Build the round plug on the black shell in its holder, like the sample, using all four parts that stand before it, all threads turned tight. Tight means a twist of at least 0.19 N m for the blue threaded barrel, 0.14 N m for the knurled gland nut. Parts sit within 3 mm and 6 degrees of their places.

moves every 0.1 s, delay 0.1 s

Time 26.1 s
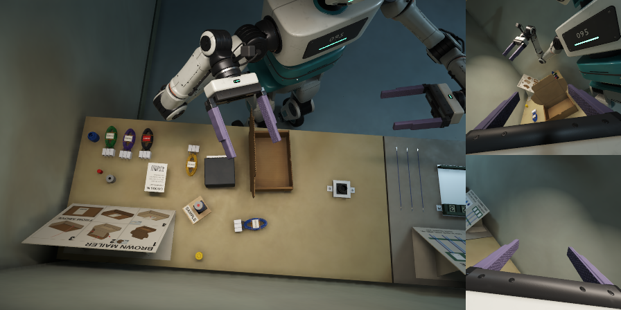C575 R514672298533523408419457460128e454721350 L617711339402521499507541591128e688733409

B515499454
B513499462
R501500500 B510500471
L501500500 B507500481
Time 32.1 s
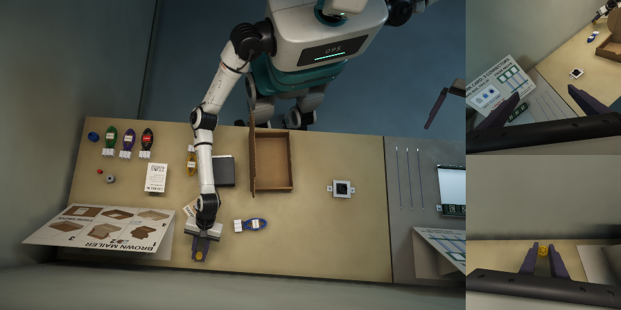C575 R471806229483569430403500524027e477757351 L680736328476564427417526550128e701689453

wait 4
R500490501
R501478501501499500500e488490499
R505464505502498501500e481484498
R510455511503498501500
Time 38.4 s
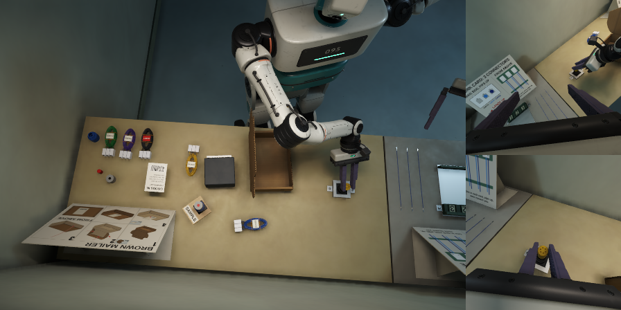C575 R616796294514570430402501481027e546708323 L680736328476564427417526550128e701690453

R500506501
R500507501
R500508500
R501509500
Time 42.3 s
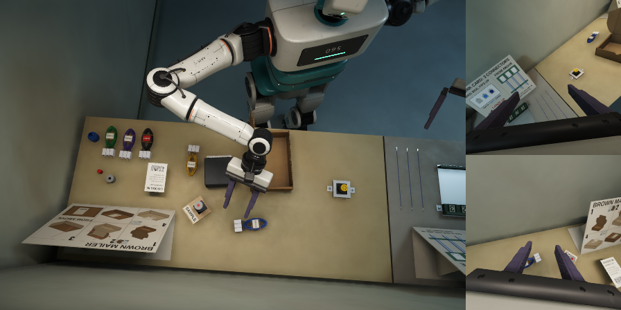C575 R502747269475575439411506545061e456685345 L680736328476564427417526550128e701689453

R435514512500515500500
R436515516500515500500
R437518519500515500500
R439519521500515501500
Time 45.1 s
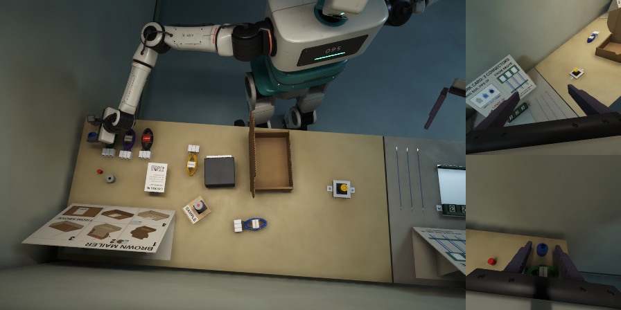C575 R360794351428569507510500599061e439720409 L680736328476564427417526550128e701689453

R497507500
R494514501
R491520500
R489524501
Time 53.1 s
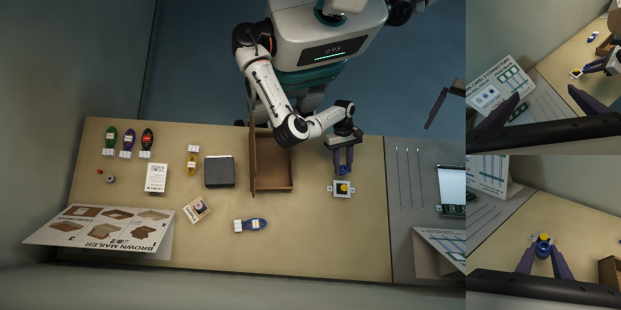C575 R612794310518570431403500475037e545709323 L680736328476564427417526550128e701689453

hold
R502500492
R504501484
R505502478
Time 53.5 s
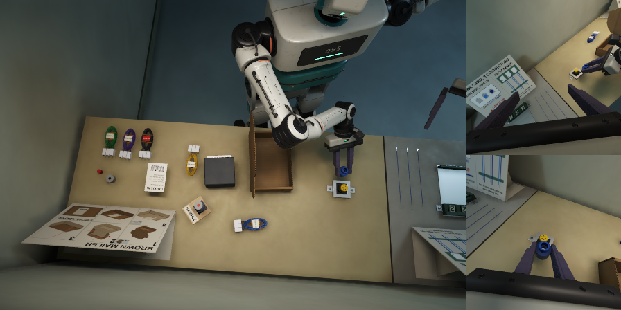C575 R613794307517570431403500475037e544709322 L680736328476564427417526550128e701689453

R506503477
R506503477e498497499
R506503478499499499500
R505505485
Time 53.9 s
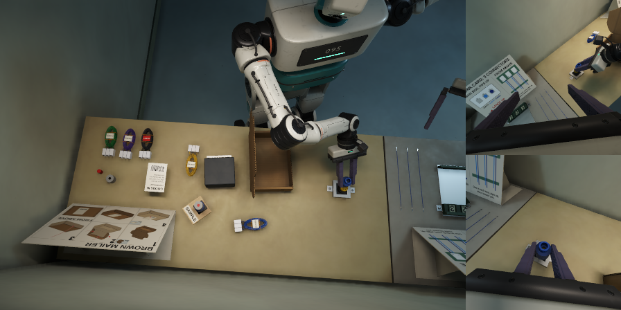C575 R615795298518570431403500475037e543709322 L680736328476564427417526550128e701689453

R502508493500500500500
R500507498
R500506499
R500507500
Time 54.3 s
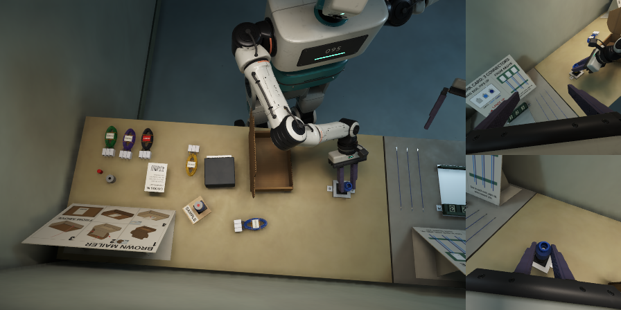C575 R616799294518569430403500475037e544711322 L680736328476564427417526550128e701689453

R500507501
R500507501
R500507500
hold
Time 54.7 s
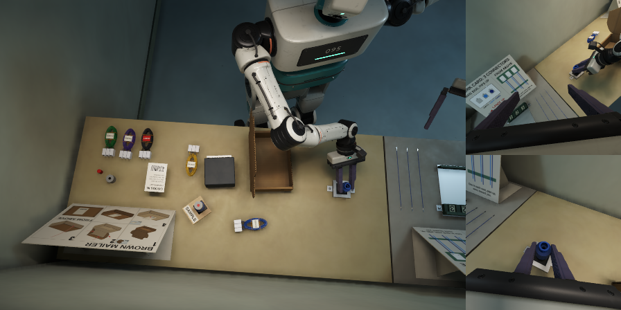C575 R616801295518569430403500475037e544713323 L680736328476564427417526550128e701689453

hold
hold
R500501500500500500517
hold
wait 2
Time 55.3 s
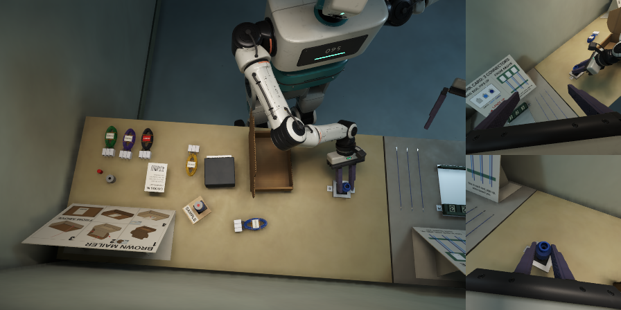C575 R616802294518569430403500475042e544713323 L680736328476564427417526550128e701689453

hold
hold
R500500500504500501500
R499499501511500503500
R499499501515500504500
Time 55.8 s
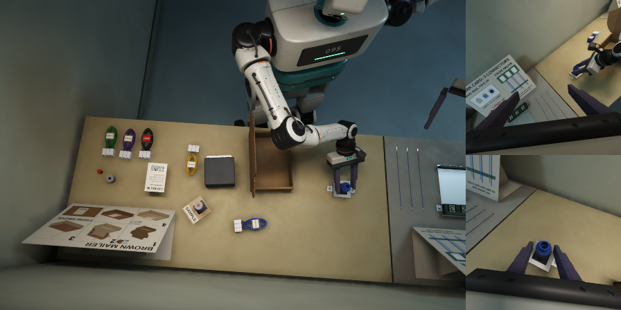C575 R616803295518571432403500475054e544713322 L680736328476564427417526550128e701689453

R499500501516500504500
R500501502517500504500
R500501502517500504500
R500501501517497505500
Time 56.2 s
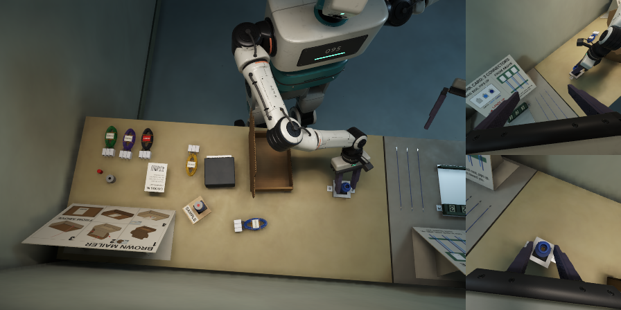C575 R616802295513587451403500475054e540710321 L680736328476564427417526550128e701689453

R500501502517492505500
R500502502516486506500
R500502502515479507500
R500501503515472508500
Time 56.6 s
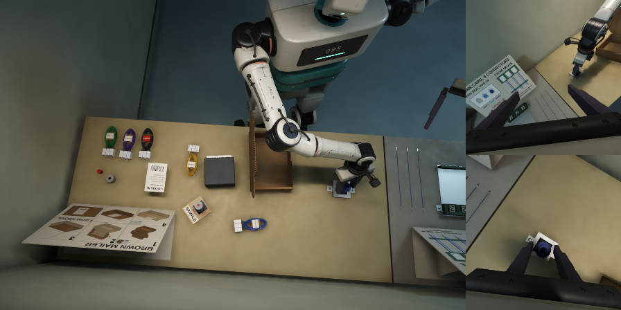C575 R615803296509597476407499464054e540711321 L680736328476564427417526550128e701689453

R499501502514467510500
R499501501510460509500
R500501501504454504500
R500500500500450501500
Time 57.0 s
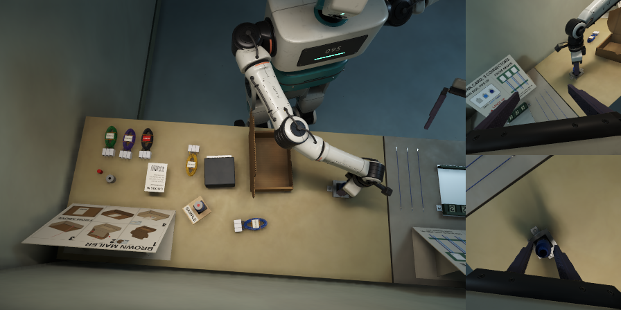C575 R615803297501600499436500423054e548716325 L680736328476564427417526550128e701689453

R499500500499449500500
R500500500500450500500
R500500499500450500500
R500500500500450500500
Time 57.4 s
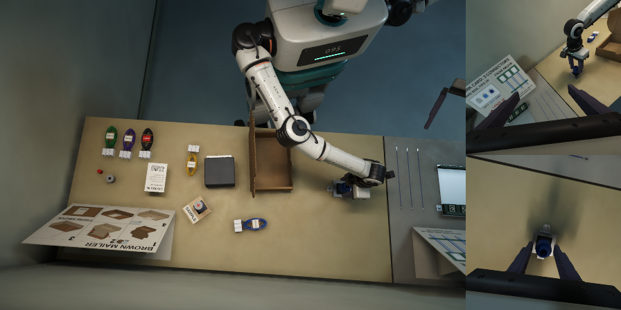C575 R615803297500600500507500400054e548716325 L680736328476564427417526550128e701689453

R500500500500450500500
R500500500500449500500
R500500500500449500500
R500500500500450500500
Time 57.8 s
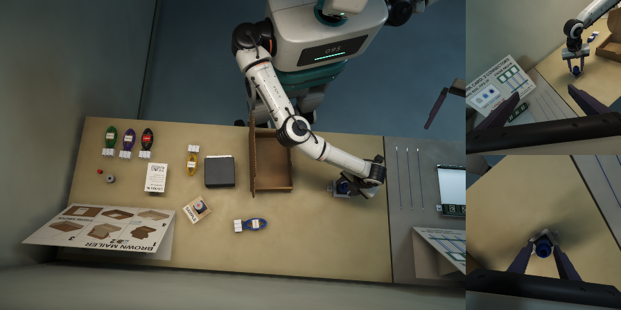C575 R615803297500600500575500434054e548716325 L680736328476564427417526550128e701689453

R500500500500450500500
R500500500500450500500
R500500500500450500500
R500500499500450500500
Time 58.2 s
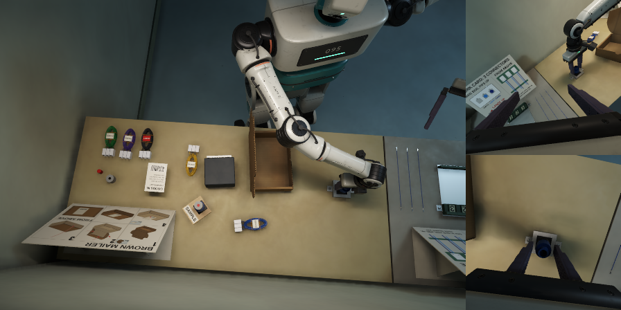C575 R615803297500600500600500506054e548717325 L680736328476564427417526550128e701689453

R500500499499450500500
R500500500499461500460
R500500500500482500460
R500500500500496500460
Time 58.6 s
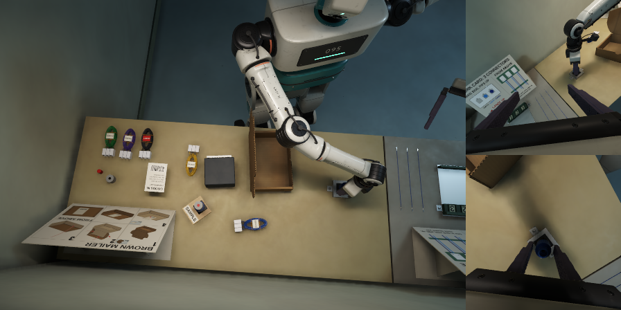C575 R615803297500600500570500571054e548717325 L680736328476564427417526550128e701689453

hold
R500500500500500500463
hold
R500500500
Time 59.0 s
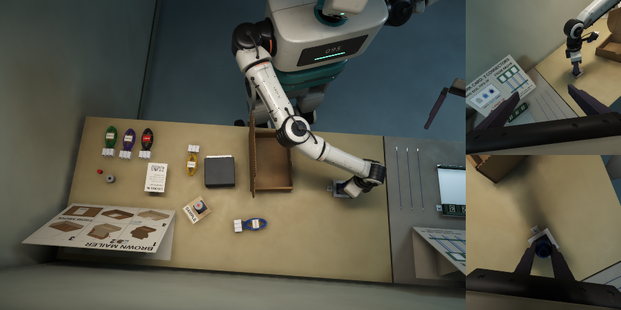C575 R615803297501600500569500572037e548717325 L680736328476564427417526550128e701689453

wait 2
R500501500500522501500
R500501500500545501500
R499501500500551500500
R499501500500551500500
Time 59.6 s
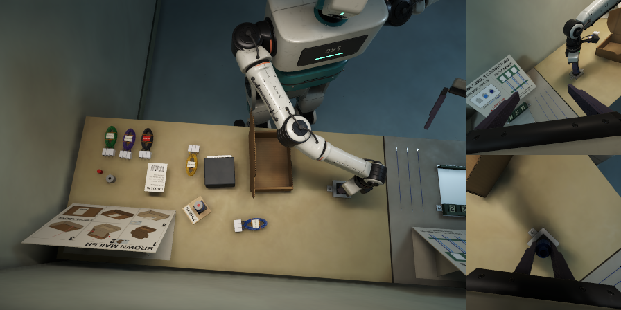C575 R615803297500600500589500545037e549717326 L680736328476564427417526550128e701689453

R499501500500551500500
R499501500500552500500
R499501500500552500500
R500501500500551500500
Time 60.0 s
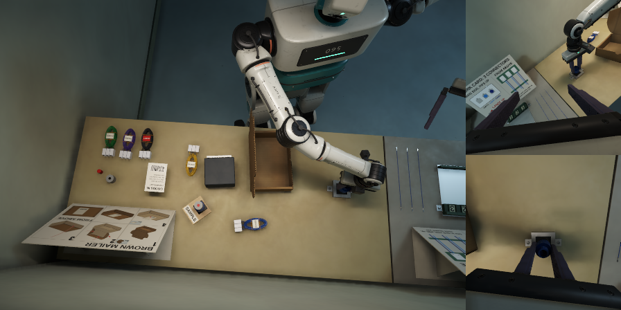C575 R615804297500600500595500468037e548717325 L680736328476564427417526550128e701689453

R500501500500551500500
R500501500500552500500
R500501500500552500500e502497500
R500501500500551500500
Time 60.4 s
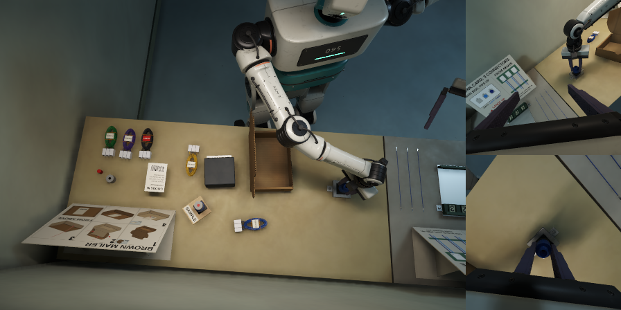C575 R615804297500600500544500410037e549717325 L680736328476564427417526550128e701689453

R500501500500551500500
R500501500500551500500
R500501500500551500500
R500501500500552500500
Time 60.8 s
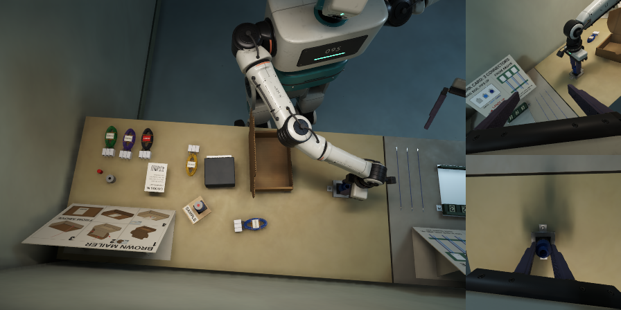C575 R615804297500600500458500409037e549716326 L680736328476564427417526550128e701689453

R500501500500552500500
R500501500500551500500
R500501500500551500500
R500501500500552500500
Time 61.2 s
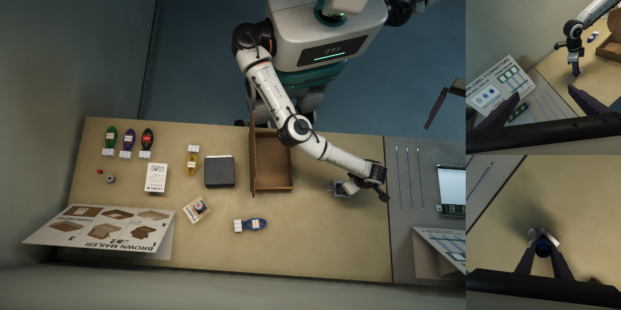C575 R615804297500600500410500457037e549716326 L680736328476564427417526550128e701689453

R500501500499552500500
R500501500499551500500
R499501500500551500500
R499501499500551500500
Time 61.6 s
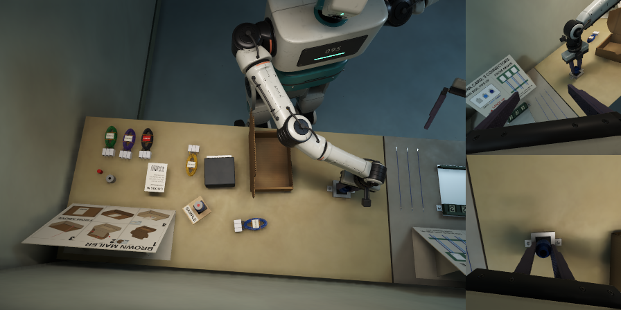C575 R615804297500600500406500535037e549716325 L680736328476564427417526550128e701689453

R500501500500551500500
R500501500500552500500
R500501500500552500500
R499501500500548500500
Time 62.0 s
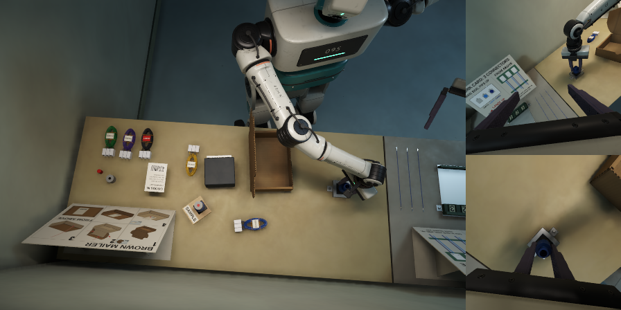C575 R615804297500600500459500591037e549716325 L680736328476564427417526550128e701689453

R499501500500529500500
R499501500500510501500
hold
hold
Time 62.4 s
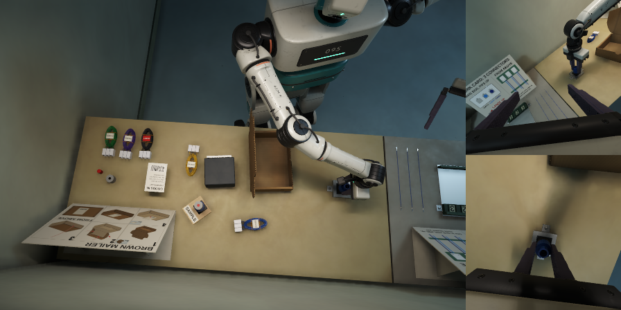C575 R615804297500600500504500600037e549715325 L680736328476564427417526550128e701689453

R499501500500499500515
hold
hold
hold
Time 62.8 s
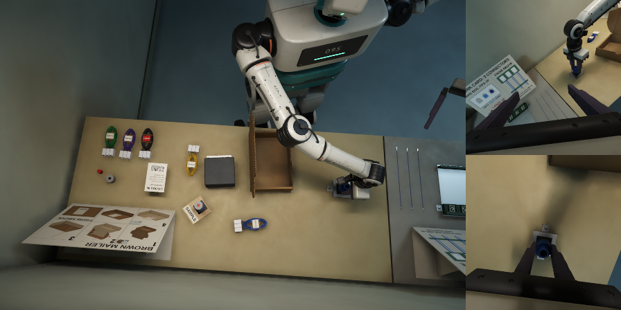C575 R615804297501600500504500600037e549715325 L680736328476564427417526550128e701689453

hold
hold
R501499500500496500500
R501499500500477500500
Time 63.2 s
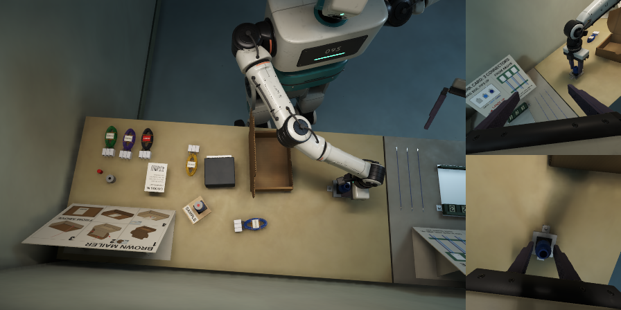C575 R615804297500600500504500600052e549716325 L680736328476564427417526550128e701689453

R500500500500456500500
R500500500500447500500
R500500499500446500500
R500500500500446500500
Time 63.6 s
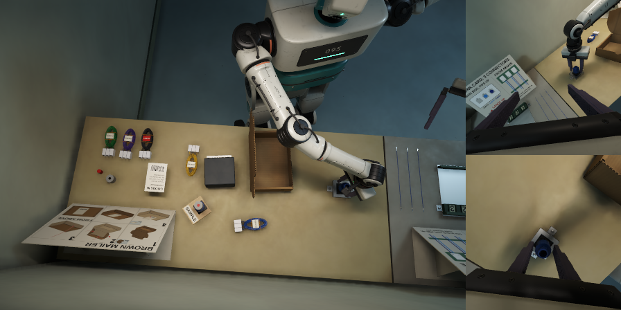C575 R615804297500600500450500587052e549716325 L680736328476564427417526550128e701689453

R500500500500446500500
R500500500500446500500
R501500500500446500500
R501500500500446500500
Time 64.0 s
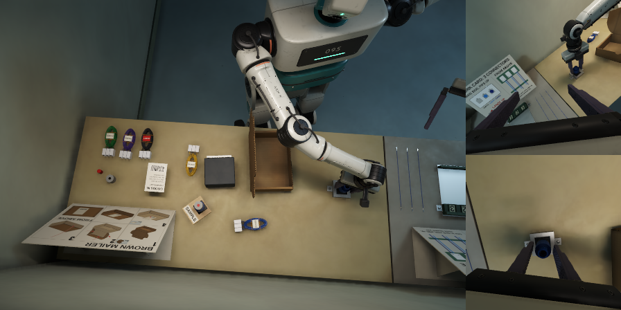C575 R615804297500600500402499521052e549716325 L680736328476564427417526550128e701689453

R500500500500446499500
R499500500500446499500
R499500500500446500500
R501500500500446500500
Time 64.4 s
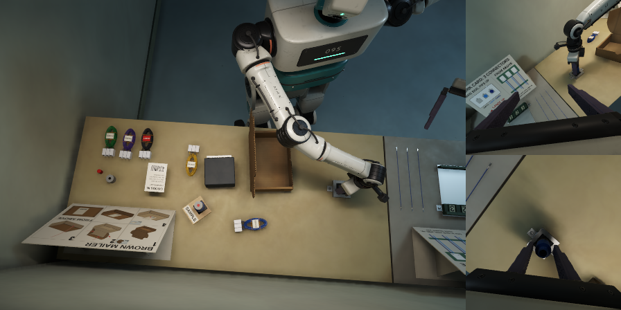C575 R615804297500600500419500442052e548716325 L680736328476564427417526550128e701689453

R501500500500446500500
R500500500500446500500
R500500500500445500500
R500500500500446500500
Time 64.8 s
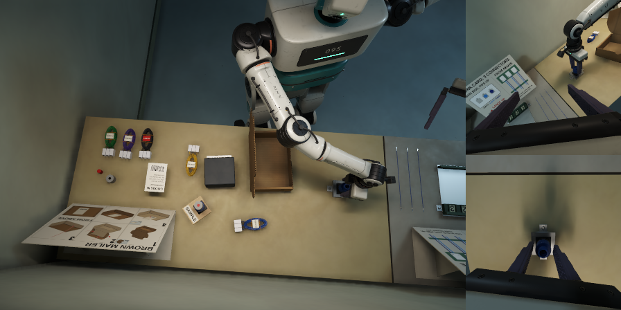C575 R615804297500600500489500401052e549717325 L680736328476564427417526550128e701689453

R500500500500446500500
R500500500500446500500
R500499500500446500500
R500499500500446500500
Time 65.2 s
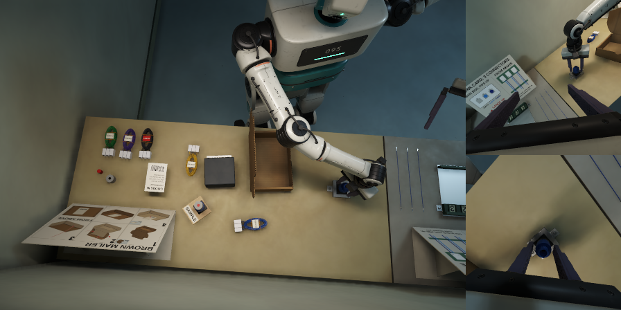C575 R615804297500600500574500432052e548717325 L680736328476564427417526550128e701689453

R500500500500450500500
R500500500500469501500
R500500500500489501500
R500500500
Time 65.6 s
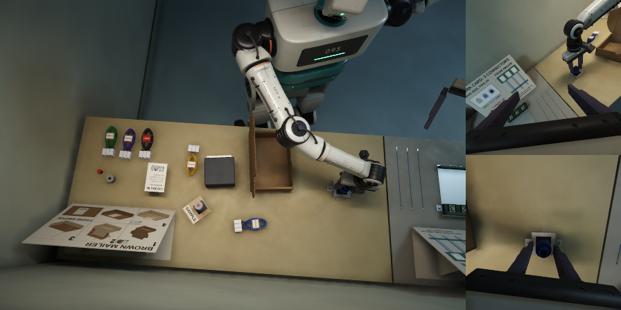C575 R615804297500600500599500485052e549717325 L680736328476564427417526550128e701689453

R499500500500501500460
R500500500500501500460
R500500499500500500460
hold
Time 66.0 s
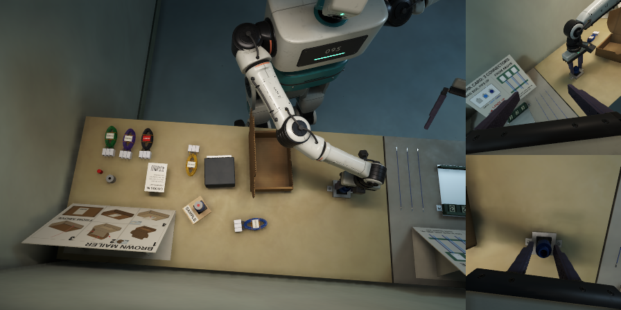C575 R615804297500600500599500485052e549717325 L680736328476564427417526550128e701689453

R500500500500500500460
R500500500500500500490
R500500500500504500490
R500501500500523500490
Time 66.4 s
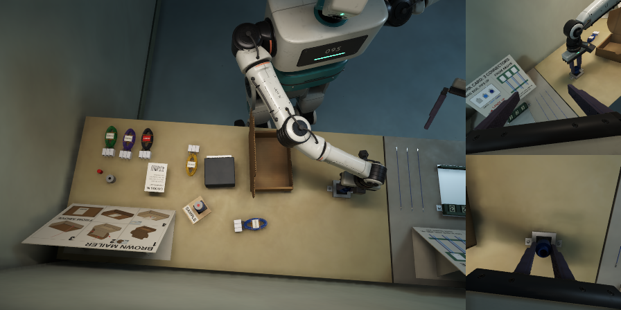C575 R615804297500600500599500485037e549717325 L680736328476564427417526550128e701689453

R500501500500544500500
R500501500500553500500
R500501500500554500500
R500501500500554500500
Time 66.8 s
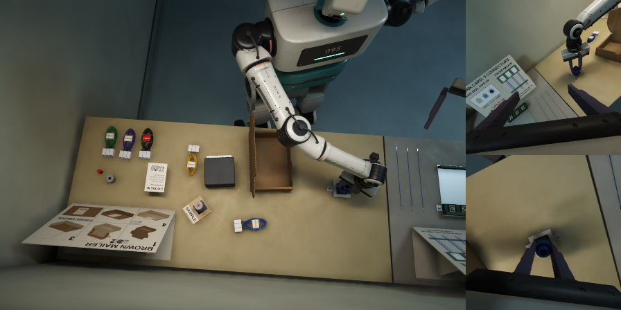C575 R615804297499600500576500435037e549717326 L680736328476564427417526550128e701689453

R500501500499554500500e499496500
R500501500499554500500
R500501500500554500500
R500501500500555500500
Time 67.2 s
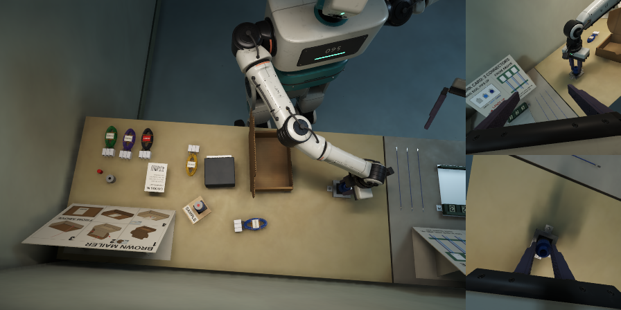C575 R615804297500600500503500400037e549716326 L680736328476564427417526550128e701689453

R500501500499555500500
R500501500499554500500
R500501499500554500500
R500501499500554500500
